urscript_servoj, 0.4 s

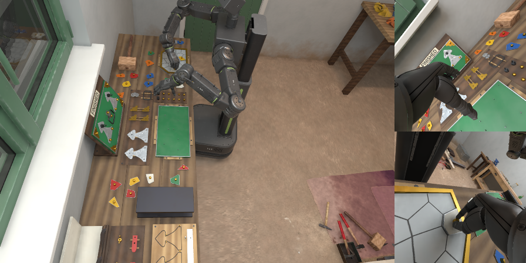R joints 83 27 -103 105 116 -56 -72, 359 14 32, 1 5 -100, -71 70 3, 1, tips 13 30 104, 13 49 105, 6 37 54, -8 35 48, -18 34 44. L joints -63 68 86 129 85 -78 18, 355 434 223, 0 0 -100, -100 0 0, 81, tips 13 10 103, 18 -89 104, 3 -90 105, -11 -90 102, -24 -88 86. Torso joints 664. Base. Camera 205 1384 1251, -4 -58 -81, -99 -10 11
servoj([1.4463, 0.4788, -1.7982, 1.8286, 2.0254, -0.9788, -1.2608]) # right
rq_move(252) # right
set_thumb([0.013, 0.030, 0.104]) # right
set_index([0.013, 0.049, 0.105]) # right
set_middle([0.006, 0.037, 0.054]) # right
set_ring([-0.008, 0.035, 0.048]) # right
set_little([-0.018, 0.034, 0.044]) # right
servoj([-1.0961, 1.1944, 1.5091, 2.2553, 1.4801, -1.3596, 0.3152]) # left
rq_move(0) # left
set_thumb([0.013, 0.010, 0.103]) # left
set_index([0.018, -0.089, 0.104]) # left
set_middle([0.003, -0.090, 0.105]) # left
set_ring([-0.011, -0.090, 0.102]) # left
set_little([-0.024, -0.088, 0.086]) # left
set_torso([0.664])
set_base([0.000, 0.000, 0.0000])

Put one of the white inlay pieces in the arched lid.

servoj([1.4293, 0.4711, -1.7883, 1.8000, 2.0529, -1.0020, -1.2899]) # right
rq_move(240) # right
set_thumb([0.013, 0.026, 0.105]) # right
set_index([0.012, 0.053, 0.105]) # right
set_middle([0.005, 0.037, 0.055]) # right
